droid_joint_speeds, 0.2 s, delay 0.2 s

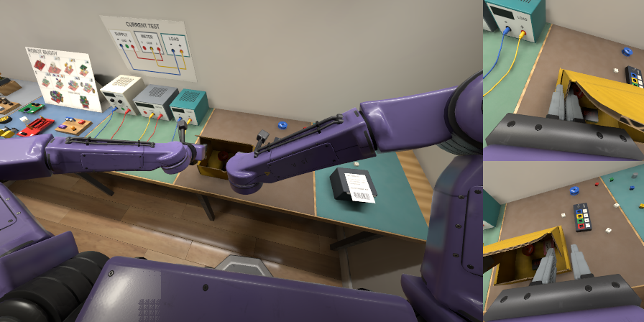R joints 133 5 58 120 48 82 104, 465 4 1014, 73 -9 -68, -15 -99 -3, 30. L joints 128 60 38 132 19 58 78, 529 213 974, 76 -8 -65, -7 -100 4, 6. Torso joints 755. Base. Camera 121 10 1462, 59 7 -80, 12 -99 0

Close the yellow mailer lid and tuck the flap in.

[-0.04, 0.02, 0.40, -0.60, 0.93, 0.27, -1.01, 0.68, 0.00, 0.01, -0.01, 0.00, 0.00, -0.01, -0.01, 0.96, 0.000, 0.000, 0.000, 0.00]
